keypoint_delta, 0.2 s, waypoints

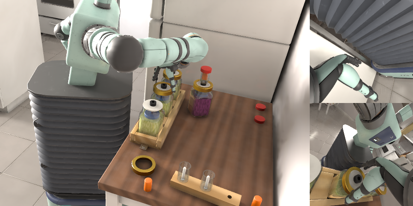R 75 549 965, -1 100 0, -66 -1 76, 81, tips 12 -11 103, 18 89 104, 4 90 105. L -207 1008 1489, 0 100 0, -68 0 73, 81, tips 13 10 103, 18 -89 104, 3 -89 105. Base. Camera 1521, 4 55 84, 100 -8 0

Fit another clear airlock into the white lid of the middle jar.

R500498501t500500500i500500500m500500500 L500500500500500500500500500 B500500500
